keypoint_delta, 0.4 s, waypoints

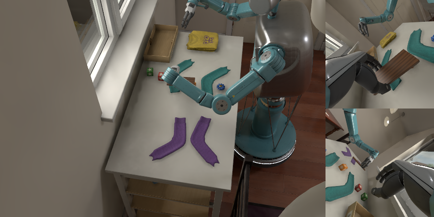R 63 1207 1640, -39 78 -50, -17 -59 -79, 28, tips 15 25 124, 21 68 125, 4 68 125. L -4 1302 1286, 0 98 20, -10 20 -98, 53, tips 15 -12 124, 21 -80 125, 4 -81 125. Base. Camera 1423, -4 77 64, 100 6 0

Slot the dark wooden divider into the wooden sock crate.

R471479483486482473512472469t500499500i500500500m500500501 L505480600499484607483448562t501487499i500507499m500505499 B500500500
